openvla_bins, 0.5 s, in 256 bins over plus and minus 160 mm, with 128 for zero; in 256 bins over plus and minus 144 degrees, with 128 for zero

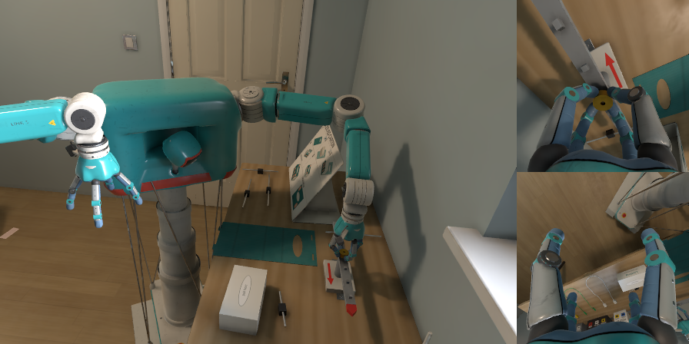R -349 70 764, -5 87 49, 98 -6 20, 126, tips 0 -73 123, 72 0 123, 0 72 123, -72 0 123. L 251 237 986, -5 87 49, -97 7 -21, 22, tips 0 17 123, 18 0 123, 0 -17 123, -17 0 123. Base. Camera 780, 5 -87 -49

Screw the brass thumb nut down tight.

128 128 128 128 128 128 255 128 128 128 128 128 128 128 128 128 128 128 128 128 128 128 125 177 156 14 128 128 128 128 128 128 128 128 128 128 128 128 128 128 128
